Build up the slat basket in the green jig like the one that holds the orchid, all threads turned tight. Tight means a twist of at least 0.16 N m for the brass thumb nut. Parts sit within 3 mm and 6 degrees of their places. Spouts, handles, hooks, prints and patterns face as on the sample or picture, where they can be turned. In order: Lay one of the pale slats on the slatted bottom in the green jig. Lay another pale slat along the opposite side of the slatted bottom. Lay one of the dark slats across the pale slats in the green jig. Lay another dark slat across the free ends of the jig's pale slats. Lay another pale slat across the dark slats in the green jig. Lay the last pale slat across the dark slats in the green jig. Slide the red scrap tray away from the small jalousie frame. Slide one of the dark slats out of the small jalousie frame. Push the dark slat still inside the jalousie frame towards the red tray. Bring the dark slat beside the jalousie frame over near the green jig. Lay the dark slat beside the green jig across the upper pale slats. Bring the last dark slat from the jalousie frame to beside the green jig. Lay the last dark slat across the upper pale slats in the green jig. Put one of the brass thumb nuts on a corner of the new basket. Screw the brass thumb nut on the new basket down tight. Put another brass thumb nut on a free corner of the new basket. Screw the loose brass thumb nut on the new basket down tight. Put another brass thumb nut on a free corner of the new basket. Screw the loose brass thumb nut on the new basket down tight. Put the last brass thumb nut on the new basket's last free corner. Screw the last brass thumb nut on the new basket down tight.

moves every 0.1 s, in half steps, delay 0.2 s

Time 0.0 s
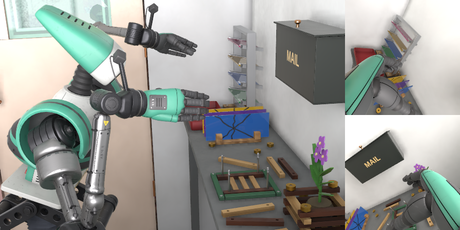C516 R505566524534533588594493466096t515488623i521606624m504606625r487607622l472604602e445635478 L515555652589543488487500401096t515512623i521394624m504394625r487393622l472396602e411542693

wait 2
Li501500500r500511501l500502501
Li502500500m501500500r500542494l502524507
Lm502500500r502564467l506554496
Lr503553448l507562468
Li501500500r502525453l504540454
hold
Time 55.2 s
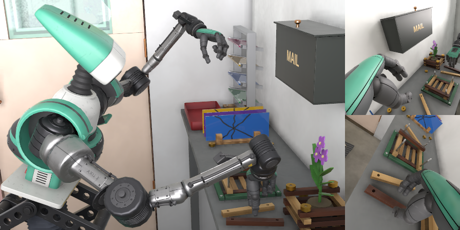C516 R549641520500600500510500599031t515524624i524569625m506570625r490540566l478539560e471616486 L534563655503582443418535545032t515477625i524430626m506430626r490460566l479461560e458594708

R500532500500500500500t500506499i500497500m500497499r500500498l501500499
R500520500t500502500i500498500m500498500r499500500
Rt500503500m500498500
Rt500506499i499497499m500497499r500500498l500500499
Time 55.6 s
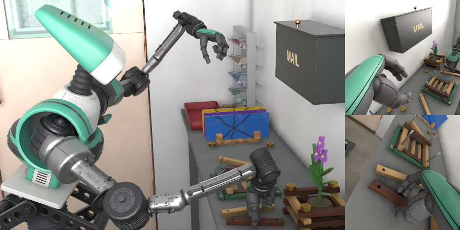C516 R549649520499600499510501599026t515527624i524568625m506568625r490540566l479539559e471619487 L534563655503582443418535545032t515477625i524430626m506430626r490460566l479461560e458594708

Rt501511497i499495498m500495498r500500497l500500497
Ri499495499m500495498
Rr500500497
Rt500504499i500497500r500500497l501501498
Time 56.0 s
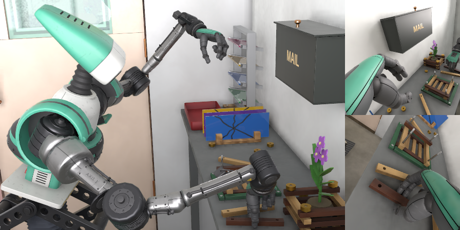C516 R549649519499600499510501599016t516533623i523564624m506565624r490540564l479539557e470619487 L534563655503582443418535545032t515477625i524430626m506430626r490460566l479461560e458594708

Rm500497500l501501498
Rt500505499r500500497l501501498
Ri500496499l500500498
Rt500506499m500497499r500501497l500500498
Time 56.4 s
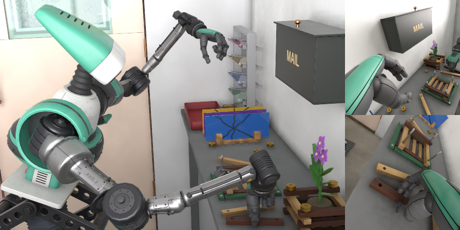C516 R549649520499600499510501599015t516534623i523564625m506564624r490540560l479540555e471619487 L534563655503582443418535545032t515477625i524430626m506430626r490460566l479461560e458594708

Rm500496499l500500498
Rt500507498r500501498l500501498
Rr500501498
R498498500
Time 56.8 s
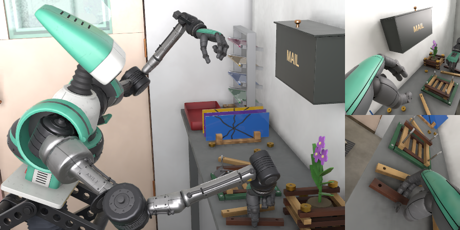C516 R549649520499600499510501599014t516534623i524563624m507563624r490541558l479541552e470619487 L534563655503582443418535545032t515477625i524430626m506430626r490460566l479461560e458594708

R498482500t500506499r499501499
R496464504t500505499m499497499r499502499
R486444521500496500500i499497500
R474436542500494500500
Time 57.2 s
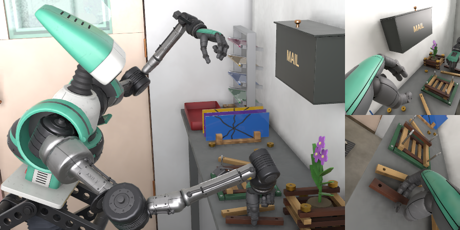C516 R548646520499600499510501599014t515533624i524563624m506563625r490542556l478541551e471618486 L534563655503582443418535545032t515477625i524430626m506430626r490460566l479461560e458594708

R462444563500492500500m500497499
R457460576500492500500e500502500
R466468585500490500500e509500511
R483468591502490500500
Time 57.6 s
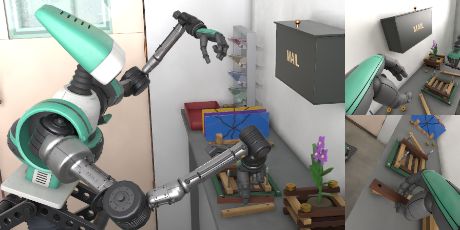C516 R541635532500600499505501600014t515533624i523563625m506563625r490543556l478541551e471617486 L534563655503582443418535545032t515477625i524430626m506430626r490460566l479461560e458594708

R509470591502490502500
R532472587500490502500
R545476579500492500500
R546480567502492498500
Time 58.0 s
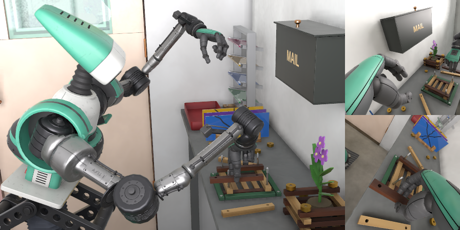C516 R542628551499600499497501600014t515533624i523563625m506563625r490543556l478541551e479614496 L534563655503582443418535545032t515477625i524430626m506430626r490460566l479461560e458594708

R536490548502494498500
R523502530
R513504513
hold
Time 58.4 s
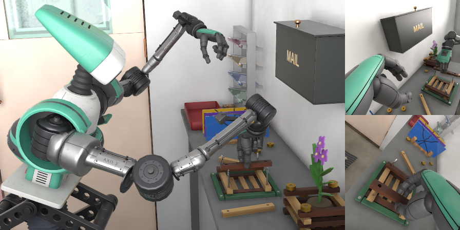C516 R550627562499600500493500600014t515533624i523563625m506563625r490543556l478541551e486609507 L534563655503582443418535545032t515477625i524430626m506430626r490460566l479461560e458594708

hold
hold
hold
R500500500500498500500
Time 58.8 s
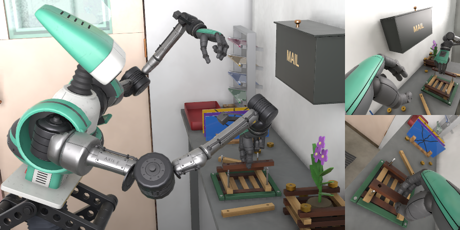C516 R551626562499600500493500600014t515533624i523563625m506563625r490543556l478541551e486609508 L534563655503582443418535545032t515477625i524430626m506430626r490460566l479461560e458594708

R500502500500498502500
R500504500500498504500
R500506500
R500510500500500502500
R500512500
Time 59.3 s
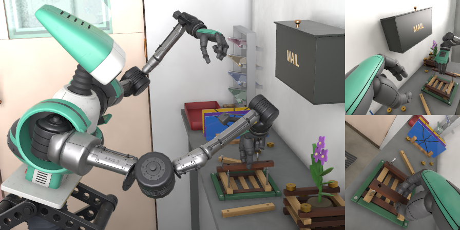C516 R551627562497600499492500600014t515533624i523563625m506563625r490543556l478541551e487608509 L534563655503582443418535545032t515477625i524430626m506430626r490460566l479461560e458594708

R500510500
R498506500
hold
hold
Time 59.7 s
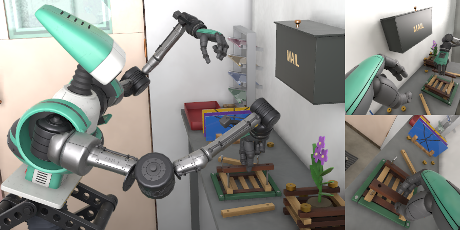C516 R551629562497600499492500600014t515533624i523563625m506563625r490543556l478541551e486609509 L534563655503582443418535545032t515477625i524430626m506430626r490460566l479461560e458594708

hold
R500512500
R500528500
R500542500
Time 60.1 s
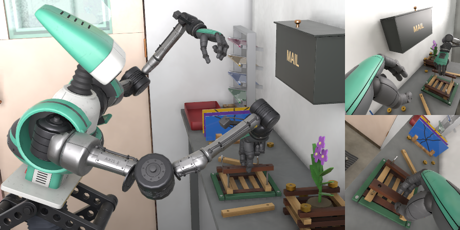C516 R551632562497600499492500600014t515533624i523563625m506563625r490543556l478541551e486610509 L534563655503582443418535545032t515477625i524430626m506430626r490460566l479461560e458594708

R500544500
R498538498
R498526498
R500516500
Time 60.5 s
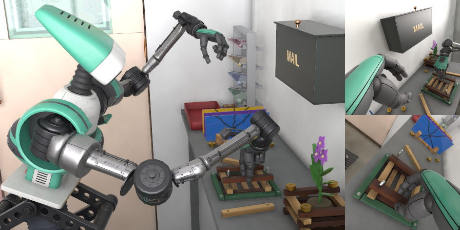C516 R551639562497600499492500600014t515533624i523563625m506563625r490543556l478541551e485614508 L534563655503582443418535545032t515477625i524430626m506430626r490460566l479461560e458594708

R500508500t500504499i500497499m500498499r500500501
Rt500501500i500499500m500499500r500499500
R500498500t500499500i500501500m500501500r500500499
R500496500t500499500i500502500m500502500r500500499
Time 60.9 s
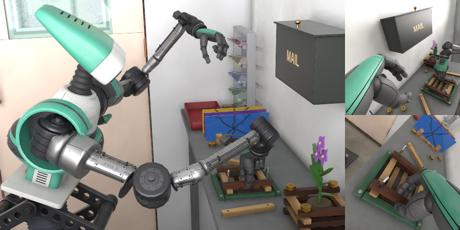C516 R551642562497600499492500600015t515533624i523563625m506563625r490543556l478541551e484615508 L534563655503582443418535545032t515477625i524430626m506430626r490460566l479461560e458594708

R500496500t500498500i500502500m500502500
Rt500498500i500503500m500503500
Rt500494500i500505500m500505500r500500502l500499501
Rt500494500r500499504l501498503
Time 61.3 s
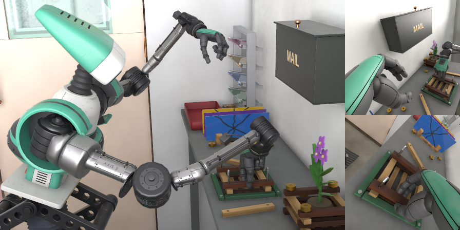C516 R551641562497600499492500600019t515531624i523565625m506565625r490543556l478541551e484615508 L534563655503582443418535545032t515477625i524430626m506430626r490460566l479461560e458594708

Rt500494500l500498505
R498494498r500498506l500499503
R499478494500498500500r500500504l500500502
R498462482500496500500r500500504l501500502
